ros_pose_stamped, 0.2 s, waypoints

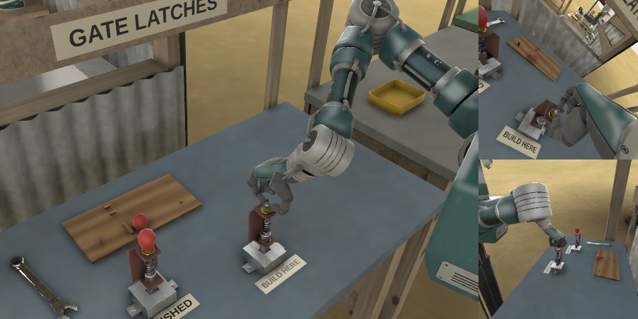R 420 29 158, -1 -1 -100, 97 -23 -1, 11, tips 17 28 107, 18 63 108, 6 45 63, -10 43 56, -22 42 51. Base. Camera 103 683 837, 41 -68 -61, -84 -55 5
pose: {position: {x: 0.4196, y: 0.0285, z: 0.1579}, orientation: {x: -0.784, y: -0.621, z: 0.006, w: 0.002}}
gripper: {position: 0.0110}
thumb: {thumb_x: 0.0173, thumb_y: 0.0283, thumb_z: 0.1070}
index: {index_x: 0.0181, index_y: 0.0633, index_z: 0.1083}
middle: {middle_x: 0.0062, middle_y: 0.0453, middle_z: 0.0625}
ring: {ring_x: -0.0100, ring_y: 0.0433, ring_z: 0.0556}
little: {little_x: -0.0219, little_y: 0.0420, little_z: 0.0506}
base: {forward: 0.0000, left: 0.0000, turn_left: 0.000}

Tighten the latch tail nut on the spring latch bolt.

pose: {position: {x: 0.4209, y: 0.0284, z: 0.1587}, orientation: {x: -0.596, y: -0.803, z: 0.005, w: 0.005}}
gripper: {position: 0.0184}
thumb: {thumb_x: 0.0173, thumb_y: 0.0243, thumb_z: 0.1070}
index: {index_x: 0.0171, index_y: 0.0702, index_z: 0.1075}
middle: {middle_x: 0.0062, middle_y: 0.0443, middle_z: 0.0685}
ring: {ring_x: -0.0100, ring_y: 0.0413, ring_z: 0.0616}
little: {little_x: -0.0209, little_y: 0.0400, little_z: 0.0556}
base: {forward: 0.0009, left: 0.0002, turn_left: 0.001}
